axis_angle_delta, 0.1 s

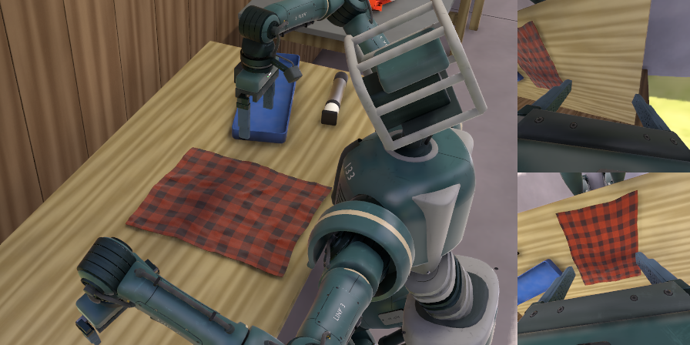R 351 -26 273, 0 0 -100, 0 100 0, 110. L 351 492 220, 21 -36 -91, 35 90 -28, 110. Base. Camera -130 1099 1093, 30 -72 -62, -92 -40 2

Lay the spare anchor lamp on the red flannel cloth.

right position: 0.0 0.0 0.0
left position: 1.3 -2.1 -1.8; rotation: -0.24 -0.39 -0.89 10.4
base: 0.0 0.0 0.0
